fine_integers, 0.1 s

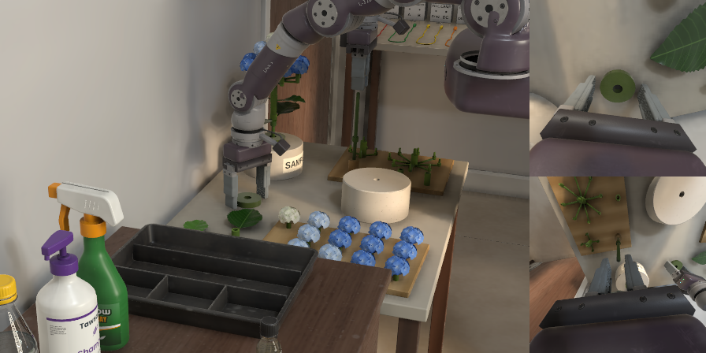R 356 -170 943, -1 0 -100, 0 100 0, 26. L 536 58 734, 0 -1 -100, 50 86 -1, 76. Base. Camera 1 1646 1446, 28 -89 -37, -95 -31 2
35590,-17048,94292,2,-31353,-12,2624,53640,5816,73386,-8176,-30332,90,7600,0,0,0

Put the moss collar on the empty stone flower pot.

35618,-17059,94269,1,-31352,6,2624,53639,5744,73377,-8172,-30318,89,3600,11,-4,0
